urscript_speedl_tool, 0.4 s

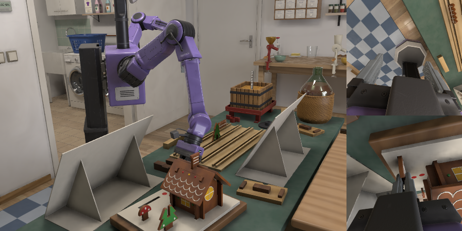R 1 551 1054, -38 85 -37, 71 1 -70, 8. L 58 315 1879, 0 100 -1, 19 -1 -98, 94. Camera 625, -1 29 96, 100 4 0

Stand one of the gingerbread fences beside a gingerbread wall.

speedl(in_tool([0.002, -0.001, -0.001, 0.00, 0.00, 0.00]), a=5) # right
rq_move(232) # right
speedl(in_tool([0.000, 0.000, 0.000, 0.00, 0.00, 0.00]), a=5) # left
rq_move(0) # left
